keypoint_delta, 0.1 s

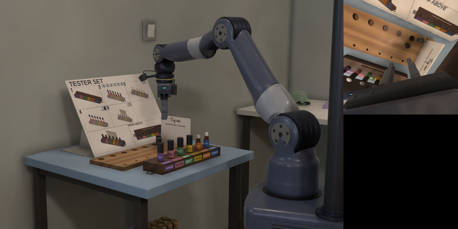R -27 302 1795, -1 100 0, 2 0 100, 36. Base. Camera 1240, 0 16 99, 100 0 0

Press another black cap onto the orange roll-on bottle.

R484528525508501501492501501 B500500500
